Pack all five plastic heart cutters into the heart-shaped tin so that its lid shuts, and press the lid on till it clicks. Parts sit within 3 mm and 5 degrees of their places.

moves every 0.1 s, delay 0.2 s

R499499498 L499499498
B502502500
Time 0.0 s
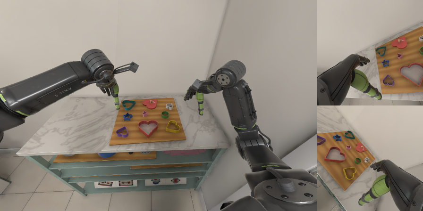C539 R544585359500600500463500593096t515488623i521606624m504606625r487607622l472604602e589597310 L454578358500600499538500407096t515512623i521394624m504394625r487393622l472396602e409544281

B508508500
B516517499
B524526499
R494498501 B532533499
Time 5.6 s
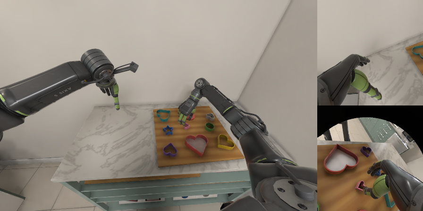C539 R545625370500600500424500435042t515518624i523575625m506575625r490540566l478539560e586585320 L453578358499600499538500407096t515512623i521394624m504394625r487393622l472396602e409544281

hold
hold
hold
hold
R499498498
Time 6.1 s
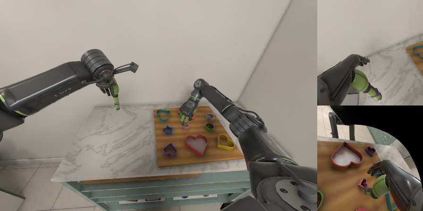C539 R546626371500600501429501429042t515518624i523575625m506575625r490540566l478539560e584583321 L453578358500600499538500407096t515512623i521394624m504394625r487393622l472396602e409544281

R499497497
hold
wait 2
R500504500
R501509501500501500500
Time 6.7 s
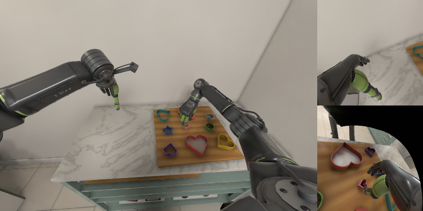C539 R546626371500600501429501429042t515518624i523575625m506575625r490540566l478539560e585583321 L453578358500600499538500407096t515512623i521394624m504394625r487393622l472396602e409544281

R501513500
R501515499t500501500
R500513499t500505500i500498500m500498500r500500499l501500499
R500508499500500500500i500496500m500496500r500501500l501500500
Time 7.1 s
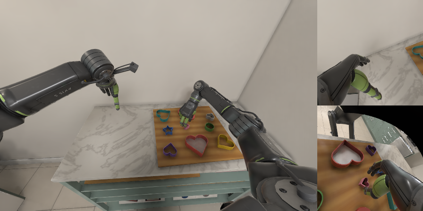C539 R547630372500600501429501430042t515518624i523575625m506575625r490540566l478539560e584584321 L454578358500600499538500407096t515512623i521394624m504394625r487393622l472396602e409544281

R500504498t500504500i500496500m500495500r500501500
R499502498t500503500i500496500m500495500r500500501
Rt500503500i500496500m500495500
Ri500496500m500495500
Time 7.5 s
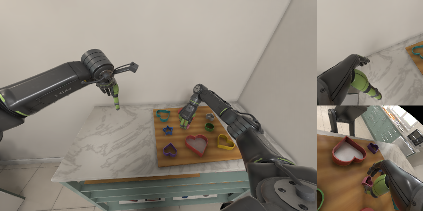C539 R547635372500600501429501430034t515523624i523572625m506572625r490541566l479539560e583586321 L454578358500600499538500407096t515512623i521394624m504394625r487393622l472396602e409544281

Rt500503500i500496500m500495500
Rt500499500i500496500m500501500
Ri500495500m500501500
Rt500503500i500499500m500498499r500500499
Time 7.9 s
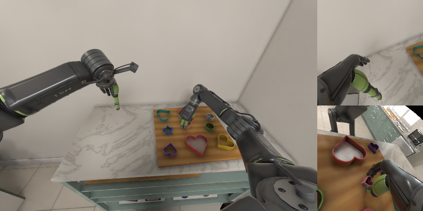C539 R547635372500600501429501430027t515525624i523567625m506567626r490540567l479539560e583586321 L454578358500600499538500407096t515512623i521394624m504394625r487393622l472396602e409544281

Rt501509499i500499500m500495499r500500498l500500498
Rt501507499i500499499r500500497l500500497
Rt500507499i500497499m500495499r500500497
R500498498t500507498r500500497l501500497
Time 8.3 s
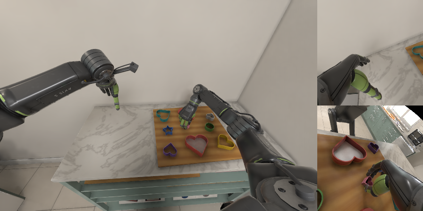C539 R547635372500600501429501430025t515526624i524565626m506567626r490540565l479539559e583586321 L453578358500600499538500407096t515512623i521394624m504394625r487393622l472396602e409544281

R500494498t500508498i499496499m500494498r500500497
R499490498t500509498m500493498r500500497l501501498
R499484499r500500497l500500498
R500479499500501500500l500500498
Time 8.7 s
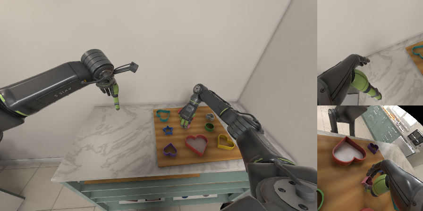C539 R547634371500600501429501430025t516526624i524564625m506566626r490540561l479539555e583586320 L454578358500600499538500407096t515512623i521394624m504394625r487393622l472396602e409544281

R499478496500503500500r500501497l500500498
R498479492500506500500t500510498l500501498
R496484486500513500500
R495489481500520500500r499501499l500501499
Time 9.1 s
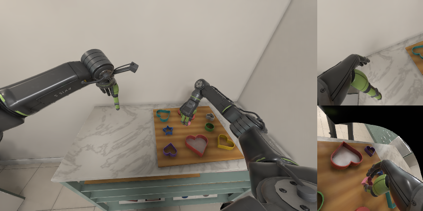C539 R547626371500600501426501432024t516526624i523564625m506566626r490540558l479540553e585584321 L454578358500600499538500407096t515512623i521394624m504394625r487393622l472396602e409544281

R496494476499526500500t499511498i500496499l500501499e535502475
R497497474499530501500t499512497m500492497r500501499e540497469
R499499473500531501500r500501499l500501499
R502499474500531501500t500512497r500502499
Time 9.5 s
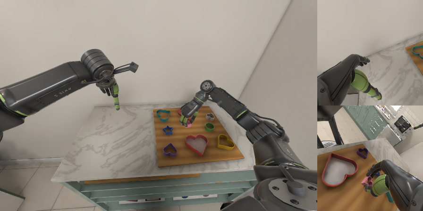C539 R545622363501600500409501459024t515526624i524564625m506566626r490541557l478541551e597585313 L454578358500600499538500407096t515512623i521394624m504394625r487393622l472396602e409544281

R505499475500532501500
R508499476500532501500
R511501475499532500500
R512504474499531500500
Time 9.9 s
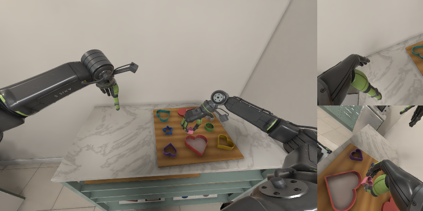C539 R546622354500600500400500499024t515526624i524564625m506566626r490543556l478542551e614577297 L453578358500600499538500407096t515512623i521394624m504394625r487393622l472396602e409545281

R512505477500527501500e508429484
R512505481500523501500e500445489
R510503486500517501500e497465493
R506502490500511500500
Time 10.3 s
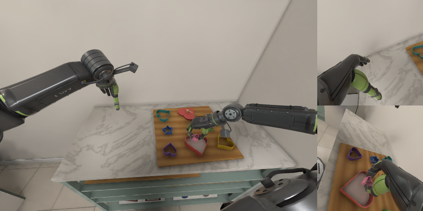C539 R552624343500600500412500547024t515526624i524564625m506566626r490543556l478542551e623548287 L453578358500600499538500407096t515512623i521394624m504394625r487393622l472396602e409545281

R503500495500505500500
R501500497
hold
Rt501511497i499496499
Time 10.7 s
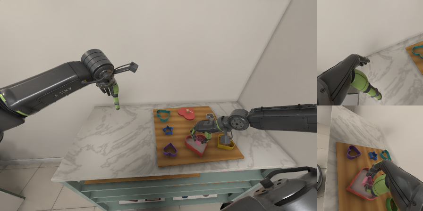C539 R554626340500600500419500558024t515526624i524564625m506566626r490543556l478542551e622537285 L453578358500600499538500407096t515512623i521394624m504394625r487393622l472396602e409544281

hold
R498500500502498499500
R498503501504496499500
R498507500503497499500
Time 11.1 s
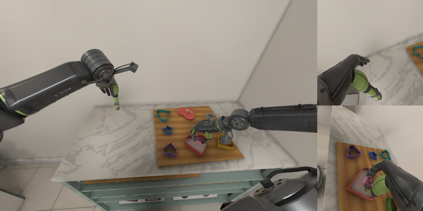C539 R555626340500600500419500558024t515526624i524564625m506566626r490543556l478542551e622537285 L453578358500600499538500407096t515512623i521394624m504394625r487393622l472396602e409544281

R499511499
R499513498
R499513498
R499510498
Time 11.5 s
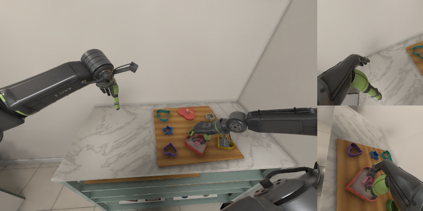C539 R554630341501600503417499555024t515526624i524564625m506566626r490543556l478542551e623540286 L453578358500600499538500407096t515512623i521394624m504394625r487393622l472396602e409544281

R500506499t501509498i499497499m500493497
R500503499t500504499i500499500m500497499
Rt500499500i500501500m500501500
Rt500497500i500503500m500503500
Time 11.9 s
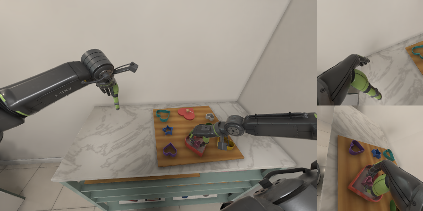C539 R554634341501600503417499555024t515526624i524564625m506566626r490543556l478542551e623545287 L453578358500600499538500407096t515512623i521394624m504394625r487393622l472396602e409544281

Ri500503500m500503500
hold
Rt500501500i500503500m500502500r500499502l500499501
Rt500501500r500496504l501497503
Ri500502500r500499505l500499504
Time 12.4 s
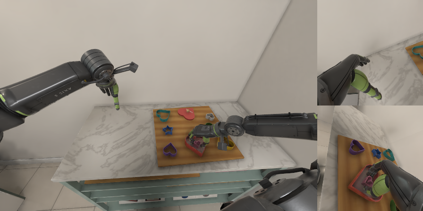C539 R554634341501600503417499555030t515523624i524567625m506569626r490543556l478542551e623545287 L453578358500600499538500407096t515512623i521394624m504394625r487393622l472396602e409544281

Rr500499503l500499503
Rr500501504l501499505
R499498498
R499495498r500501503l501500504
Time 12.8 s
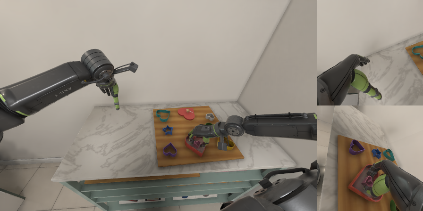C539 R554634341501600503417499555032t515523624i524569625m506571626r490541561l478540554e623545287 L453578358500600499538500407096t515512623i521394624m504394625r487393622l472396602e409544281

R499491499r500500502
R499486499
R500483499t500495500i500506500m500505499r500499501
R501481504500503500500t500487500i500514500m500513499r500499501
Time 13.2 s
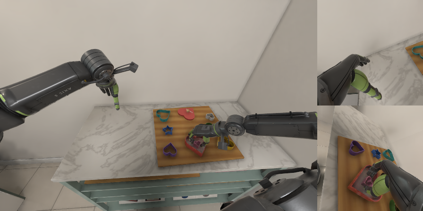C539 R554633341501600503417499555032t515523624i524570625m506571626r490542564l479539559e623544286 L453578358500600499538500407096t515512623i521394624m504394625r487393622l472396602e409544281

R501481510500507500500m500512500
R505486521500513500500
R509492532500520500500
R513497541501527500500
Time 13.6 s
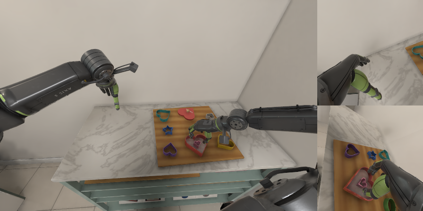C539 R555625343501600503419499559053t515513624i524581625m506581625r490541566l479539560e623538285 L453578358500600499538500407096t515512623i521394624m504394625r487393622l472396602e409544281

R517498546501531500500
R520499546501533500500
R522499544501534500500
R523498540501534500500
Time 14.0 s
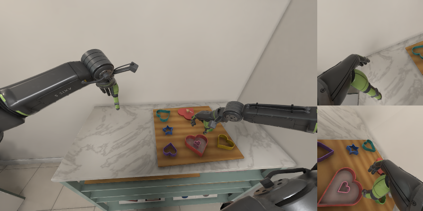C539 R560623360501600503447498585058t515511624i524583625m506584625r490540566l479539560e623550287 L453578358500600499538500407096t515512623i521394624m504394625r487393622l472396602e409544281

R524498536501534500500
R524499531501534500500
R523499528501534500500
R523499524501533499500
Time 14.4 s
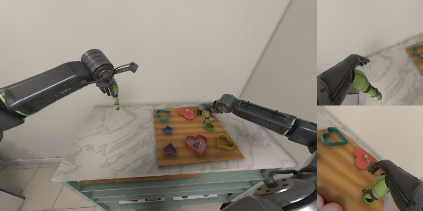C539 R569623376501600502488498599058t515510624i524583625m506584625r490540566l479539560e620571292 L453578358500600499538500407096t515512623i521394624m504394625r487393622l472396602e409544281

R522499520500533499500
R521498517500534500500
R519498514501534500500
R516499510501533500500
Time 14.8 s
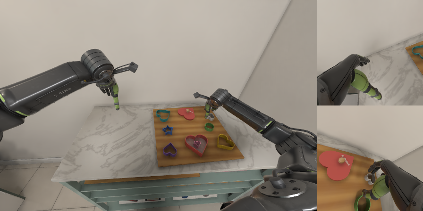C539 R581623388501600502544498590058t515510624i524583625m506584625r490540566l479539560e611583299 L453578358500600499538500407096t515512623i521394624m504394625r487393622l472396602e409544281

R514499508500533500500
R511500506500533500500
R507502504500533500500
R504504501500529500500
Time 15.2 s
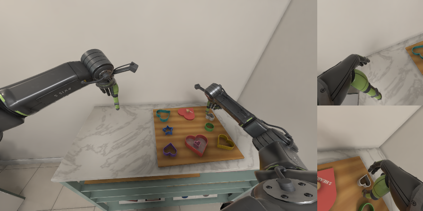C539 R588623393500600502578499562058t515510624i524583625m506584625r490540566l479539560e599589308 L453578358500600499538500407096t515512623i521394624m504394625r487393622l472396602e409544281

R501504500500524500500
R500504499500517500500
R499502499500511500500
R499500499500506499500
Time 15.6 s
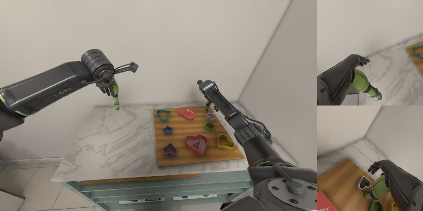C539 R591625395499600502599500517058t515510624i524583625m506584625r490540566l479539560e588590316 L453578358500600499538500407096t515512623i521394624m504394625r487393622l472396602e409544281

hold
hold
hold
hold
